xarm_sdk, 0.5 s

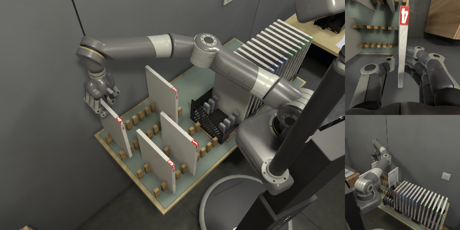R 472 588 363, -2 7 -100, -30 95 7, 10, tips 0 -20 175, 30 14 178, 0 14 178, -30 14 177. Base. Camera -269 612 1261, 53 -23 -82, -42 -91 -2
arm.set_servo_cartesian([471.8, 588.5, 363.5, 175.8, 0.1, -162.4])
arm.set_gripper_position(57)
arm.move_thumb(0.0, -19.6, 175.2)
arm.move_index(30.3, 14.1, 177.6)
arm.move_middle(0.0, 13.9, 177.9)
arm.move_ring(-30.3, 14.0, 177.4)
base.move(0.0, 0.0, 0.0)

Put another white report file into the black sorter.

arm.set_servo_cartesian([478.1, 564.9, 441.5, 175.2, 0.1, -162.4])
arm.set_gripper_position(0)
arm.move_thumb(0.0, 0.7, 166.0)
arm.move_index(30.3, 4.5, 173.7)
arm.move_middle(0.0, 2.3, 173.2)
arm.move_ring(-30.3, 4.5, 173.3)
